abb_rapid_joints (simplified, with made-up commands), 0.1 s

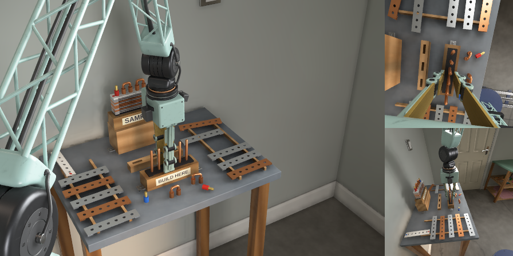R joints 46 52 108 1 19 -136, 552 -531 872, 1 -1 -100, -100 0 -1, 31. Torso joints 245. Base. Camera -597 18 1795, 74 -41 -53, -49 -87 -1
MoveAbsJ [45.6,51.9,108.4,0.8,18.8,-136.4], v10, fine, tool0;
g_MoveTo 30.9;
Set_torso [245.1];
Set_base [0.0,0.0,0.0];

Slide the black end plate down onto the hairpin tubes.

MoveAbsJ [45.6,51.9,108.4,0.9,18.9,-136.5], v10, fine, tool0;
g_MoveTo 44.2;
Set_base [-0.1,0.0,0.0];
